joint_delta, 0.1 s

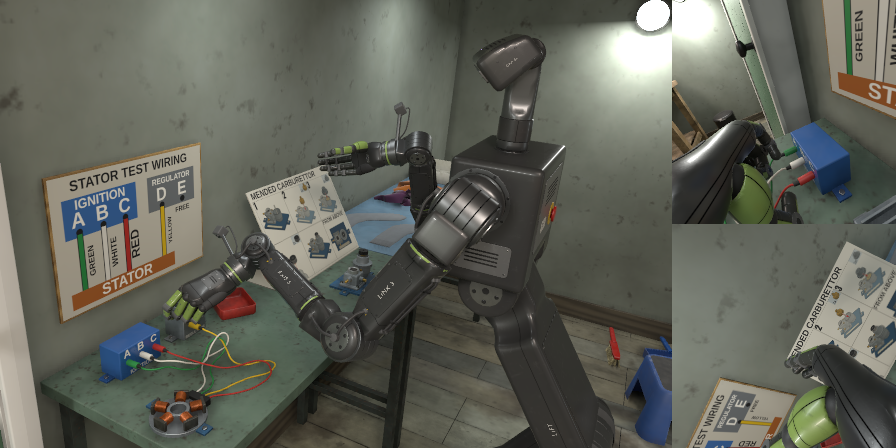R joints 41 16 -34 142 2 -99 139, 469 -59 1188, 68 73 -7, 66 -66 -36, 96, tips 15 -12 123, 21 106 124, 4 106 125, -13 107 122, -28 104 102. L joints 28 15 -18 87 -33 -92 97, 582 351 883, 43 19 -88, -9 -96 -25, 25, tips 16 -19 106, 16 -75 107, 6 -44 74, -10 -40 66, -21 -39 60. Torso joints 450. Base. Camera -193 1130 1511, 44 -83 -35, -87 -49 6

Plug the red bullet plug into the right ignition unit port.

R502499501499501498500500 L454531522638580479432499t500500500i500500500m500500500r500500500l500500500 T499 B500500500
